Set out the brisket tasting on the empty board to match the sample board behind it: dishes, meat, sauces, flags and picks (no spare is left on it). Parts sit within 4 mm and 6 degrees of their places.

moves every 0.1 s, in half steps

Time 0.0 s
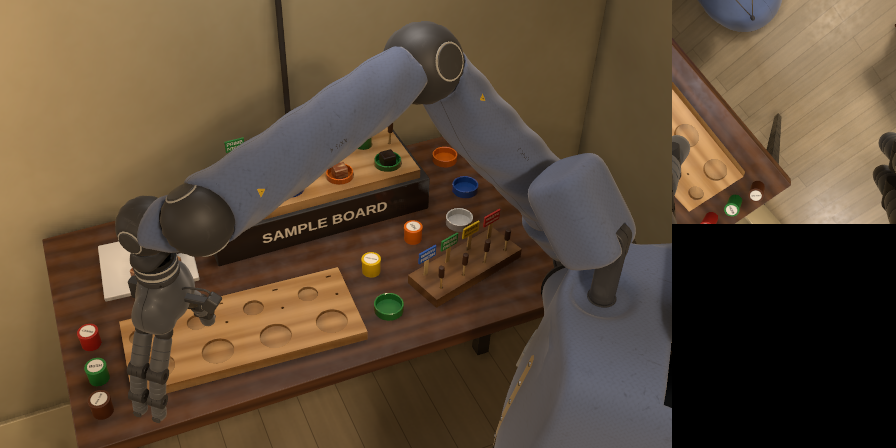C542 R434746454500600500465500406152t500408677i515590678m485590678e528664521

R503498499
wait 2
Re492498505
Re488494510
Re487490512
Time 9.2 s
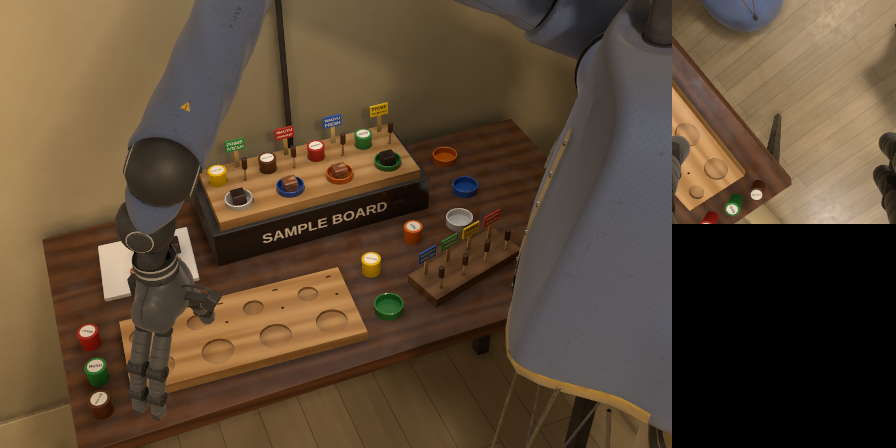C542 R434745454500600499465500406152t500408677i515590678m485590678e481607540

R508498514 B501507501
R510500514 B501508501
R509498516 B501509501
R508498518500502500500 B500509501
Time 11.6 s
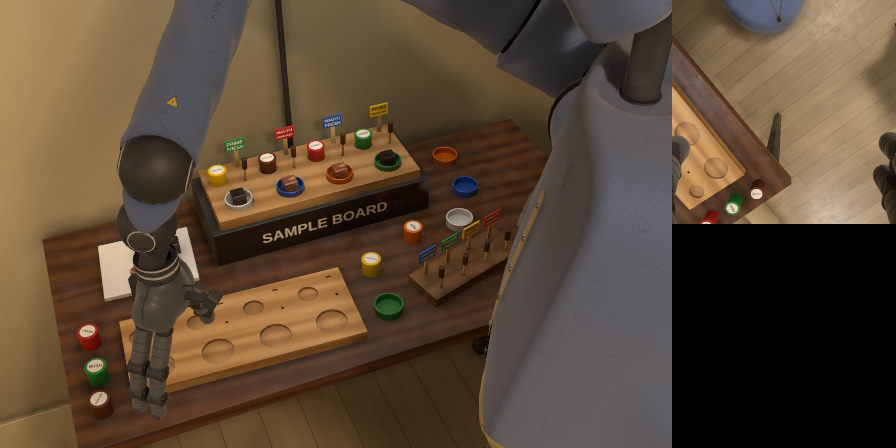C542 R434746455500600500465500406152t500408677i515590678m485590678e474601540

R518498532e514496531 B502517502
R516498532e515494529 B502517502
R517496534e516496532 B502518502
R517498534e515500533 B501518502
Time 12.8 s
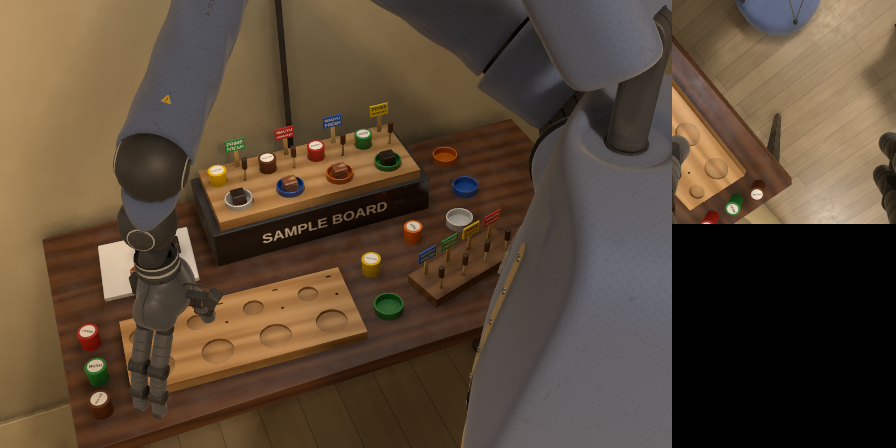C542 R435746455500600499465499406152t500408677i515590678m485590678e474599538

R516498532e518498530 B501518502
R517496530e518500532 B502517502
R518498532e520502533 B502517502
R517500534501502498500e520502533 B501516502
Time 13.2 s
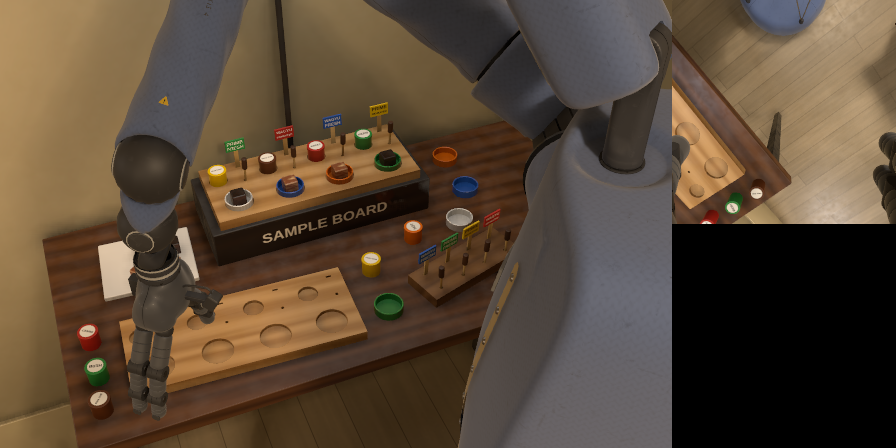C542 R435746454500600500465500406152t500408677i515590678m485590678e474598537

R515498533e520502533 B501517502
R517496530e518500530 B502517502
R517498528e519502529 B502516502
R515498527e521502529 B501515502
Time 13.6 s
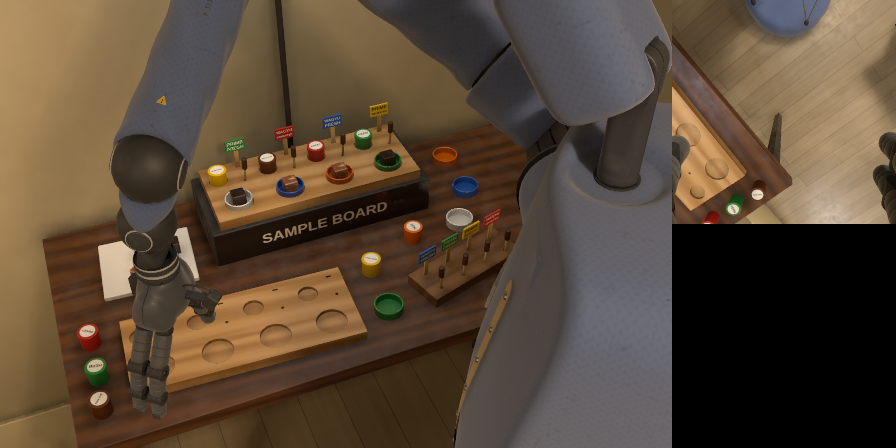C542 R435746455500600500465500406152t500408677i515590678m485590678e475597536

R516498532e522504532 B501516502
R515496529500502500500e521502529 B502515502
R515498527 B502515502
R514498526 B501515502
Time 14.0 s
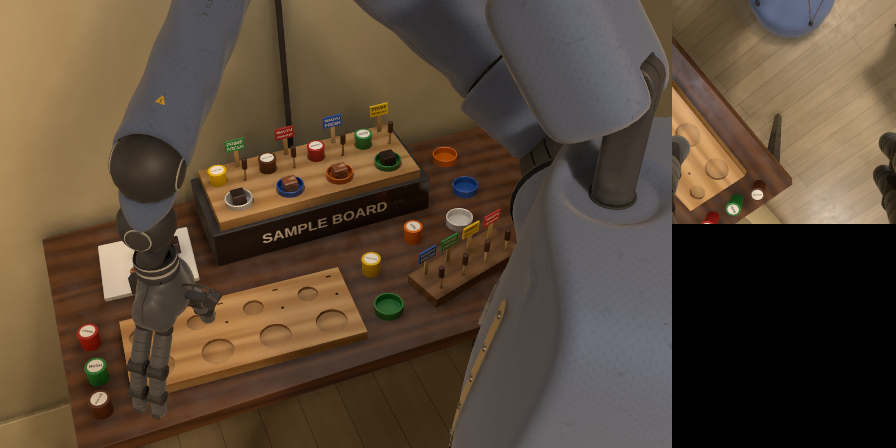C542 R435745455500600499465500406152t500408677i515590678m485590678e476597535

R514498526 B501515501
R514496525 B501514501
R514498525 B501513502
R513498522 B501512502
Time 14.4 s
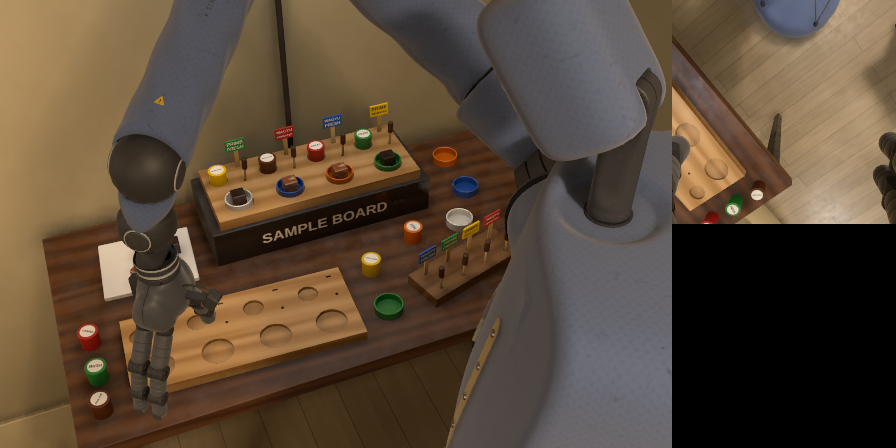C542 R435746455500600500465500406152t500408677i515590678m485590678e478598534

R512498524500502500500e518500520 B501513501
R511498521 B501512501
R512498519 B501512501
R512498519 B501511501
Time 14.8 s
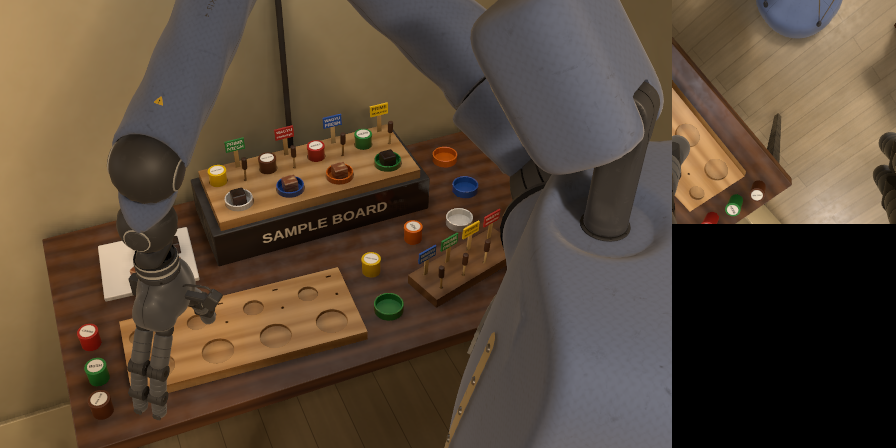C542 R435746455500600499465499406152t500408677i515590678m485590678e479598533

R510498519 B501510501
R511496517 B501510502
R511496517 B501510501
R510498514 B501509501
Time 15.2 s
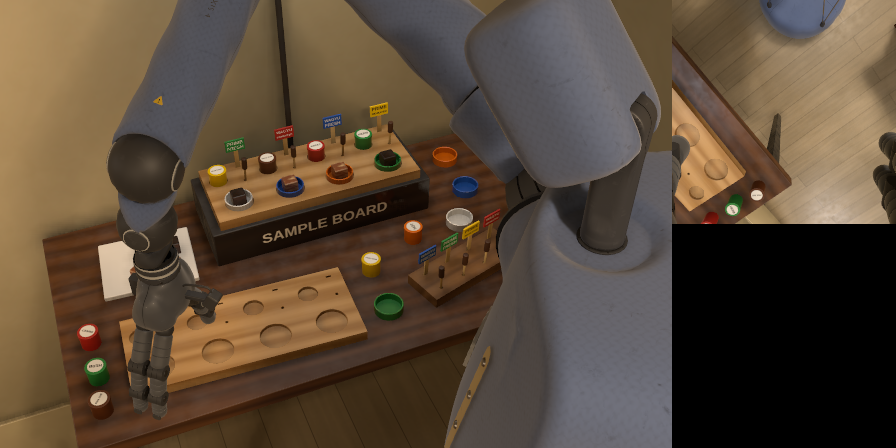C542 R435745455500600499465499406152t500408677i515590678m485590678e480598533

R510498514 B501508501
R508498514 B501508501
R507498511502502501500e512498509 B500507501
R507498509 B500506501
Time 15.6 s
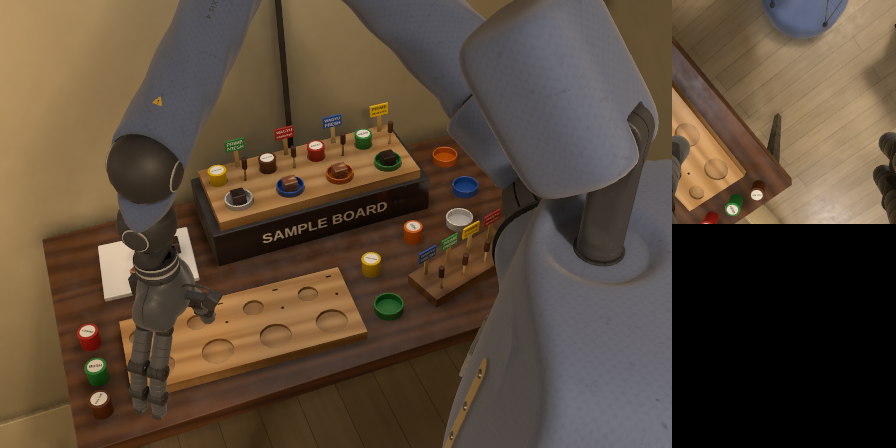C542 R435746455500600500465500406152t500408677i515590678m485590678e481598532

R508496507 B501506501
R505496508 B501506500
R504498508 B500505500
R505498504 B500504501
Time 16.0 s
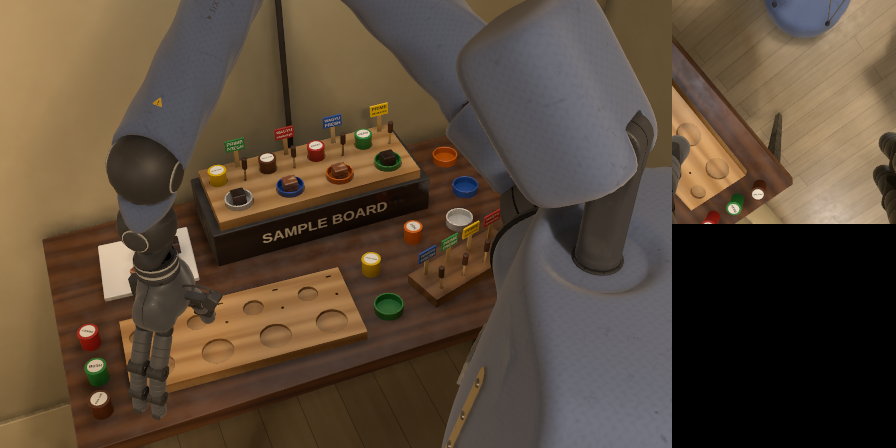C542 R434746455500600500465500407152t500408677i515590678m485590678e482598531

R506498502 B500503501
R506498502 B500502500
R504498501 B500502500
R502496501
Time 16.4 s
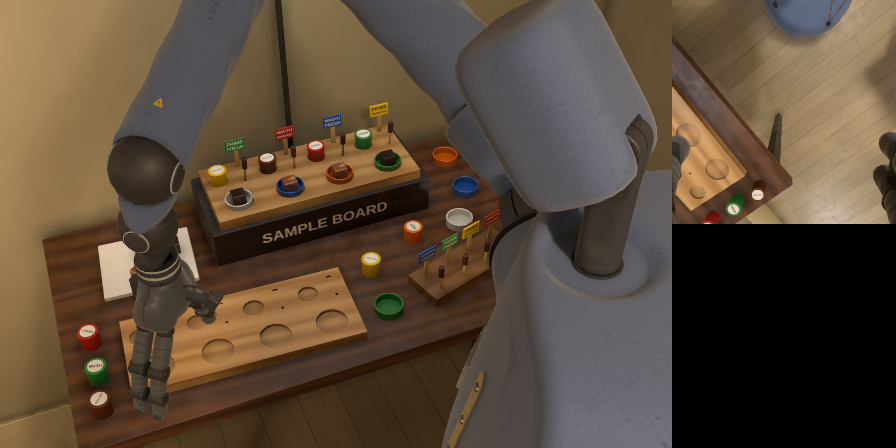C542 R435746455500600500465500406152t500408677i515590678m485590678e483598531

B500501500
R503498499
hold
hold
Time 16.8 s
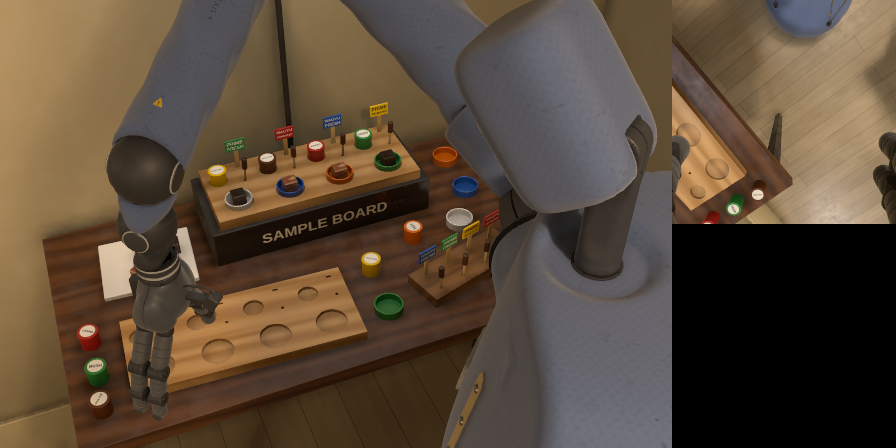C542 R435746455500600500465500406152t500408677i515590678m485590678e483598531

hold
R514504514500502500500t500507500i500493500m500493500e516530532
R527512531500506500500t500512500i500488500m500488500e533560561
R541520551500508500500t500511500i500489500m500489500e552592590
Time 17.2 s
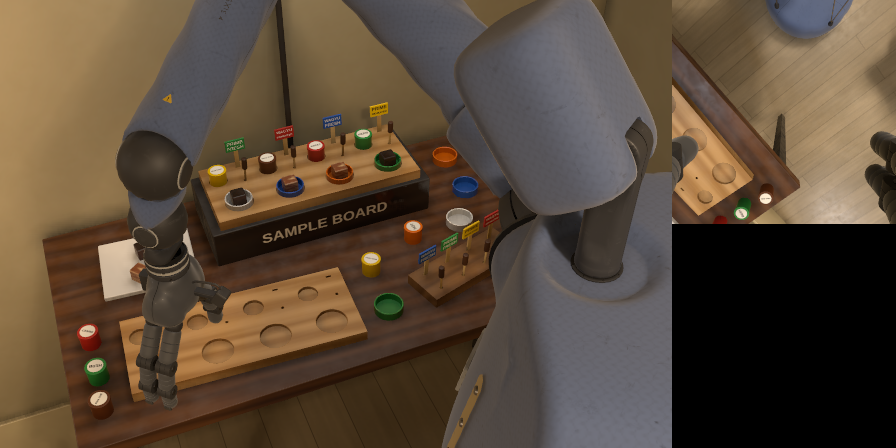C542 R438748460500600500462500407140t500418677i515581679m485581679e486604537

R550524566500510500500t500509499i500490499m500490499e570608599
R557528575500512500500t500507499i500489499m500489499e584588589
R562532579502512501500t500506500i500489500m500489500e590560572
R563530577502510501500t500506500i500488500m500488500e593542559
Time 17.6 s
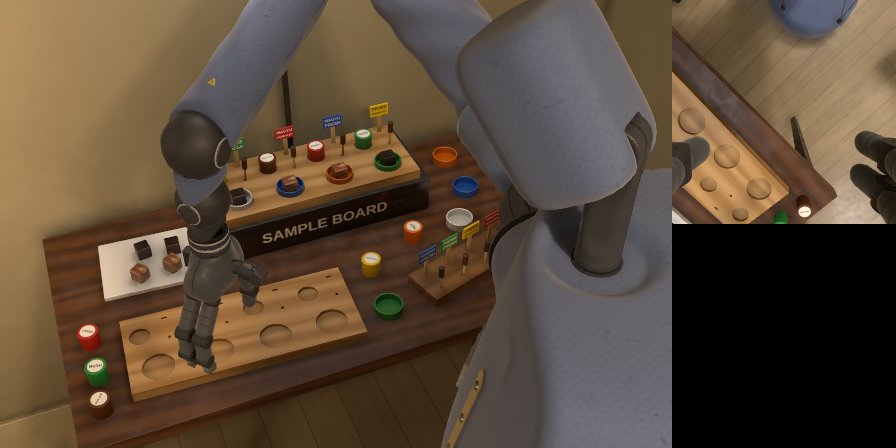C542 R450754477500600499454499411119t500426677i515568678m485568678e503622556

R562530574503510499500t500507500i500487500m500487500
R562530579503512499500t500508500i500488500m500488500
R562532581502512501500t500508500i500488500m500488500e612548548
R563532581500512500500t500509500i500495500m500495500e619548542
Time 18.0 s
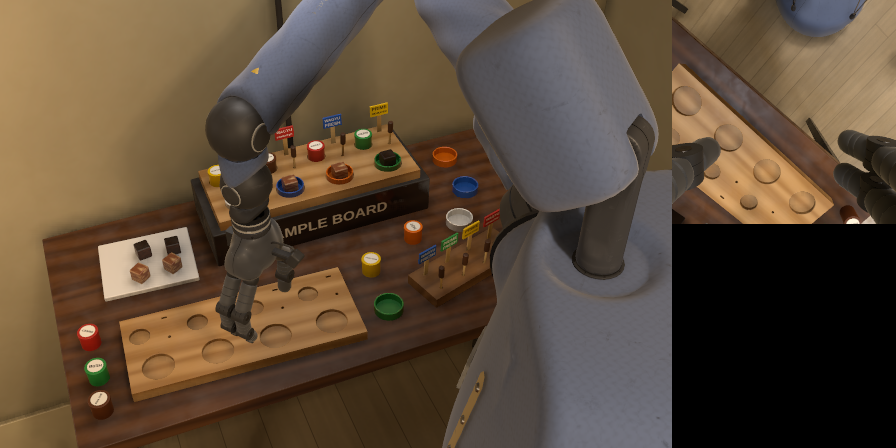C542 R463762495500600500447500415095t500436677i515553678m485553678e525631568

R562530581500512500500t500509500i500495500m500495500e621552537
R563530581503512499500t500510500i500496500m500496500e624556534
R563530581503510499500t500510500e623558525
R562532579503510499500t500501500i500497500m500497500e625560519
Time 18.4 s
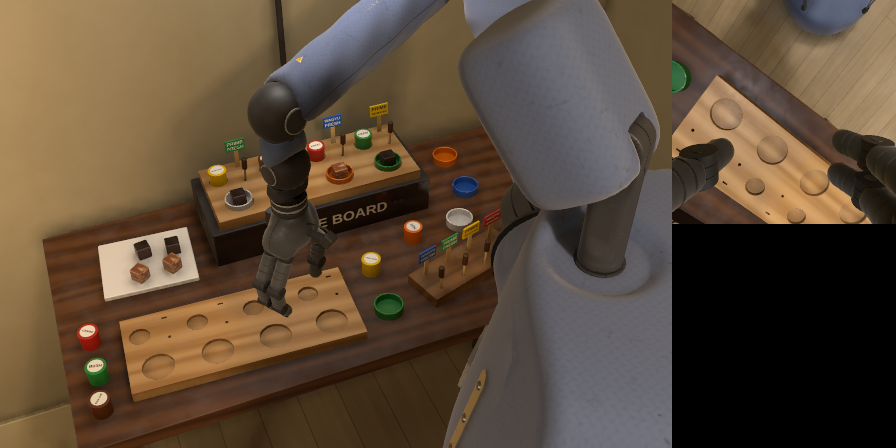C542 R476769514500600499440499420079t500447677i515549678m485549678e552642575

R560530580502512501500t500510499i500490499m500490499e625562508
R562528581502512501500t500502500i500498500m500498500
R562526581502512501500t500511499i500494500m500494500
R563524583503512499500t500498500i500505500m500505500
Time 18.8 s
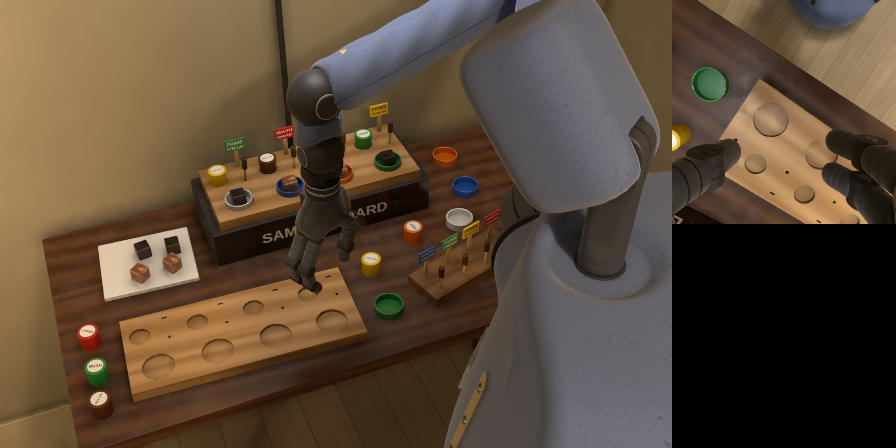C542 R489776532499600499433499425067t500454676i515543678m485543678e579657577

R564522586503512499500t500498500
R564520586503512499500i500505500m500505500e608560479
R565518584503512499500e602546474
R563514583503512499500
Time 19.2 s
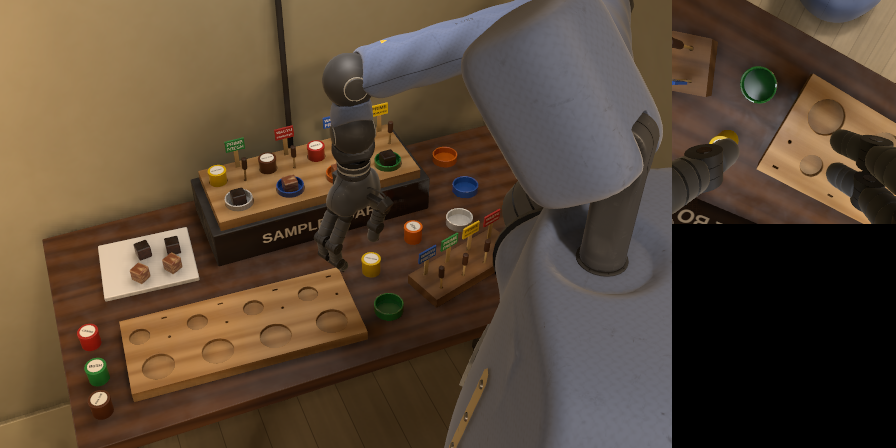C542 R503781551500600499427499431075t500451676i515548678m485548678e603670572

R564512586503510499500
R563508588502510501500
R564508586502512501500e570536467
R566506587503512499500e559538469
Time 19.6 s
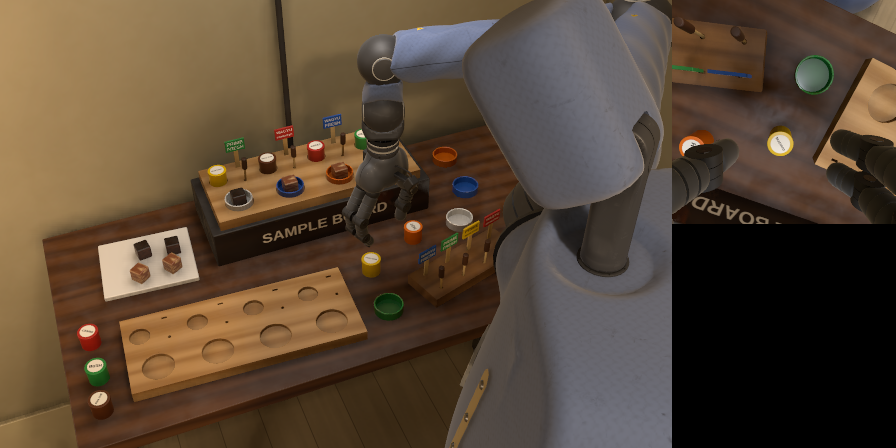C542 R517783571500600499422499438075t500451676i515548678m485548678e620678565

R564502586503512499500
R562500585503512499500
R562500585503512499500
R564500586503512499500
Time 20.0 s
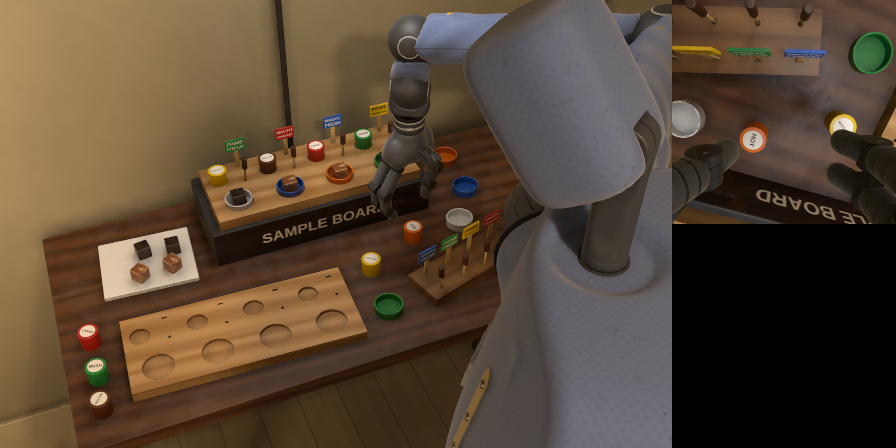C542 R530784590500600499417499445075t500451676i515548678m485548678e630682560

R564498586504512500500e528508483
R561498587504510500500e519506488
R563500588502512501500e511502493
R562502585502512501500e508500495
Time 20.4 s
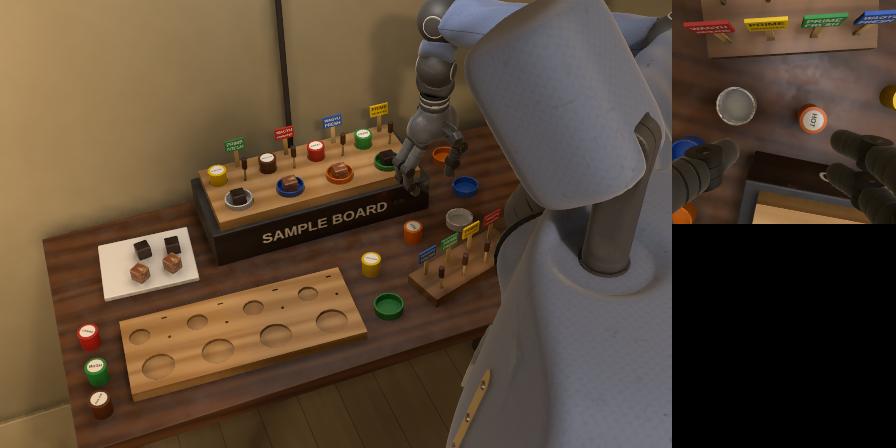C542 R544785609500600499412499452075t500450676i515548678m485548678e636683557

R563504588503512499500e500498500
R560510584503510499500e492498505
R560518584503510499500e486494510
R557530581503512499500e481494512
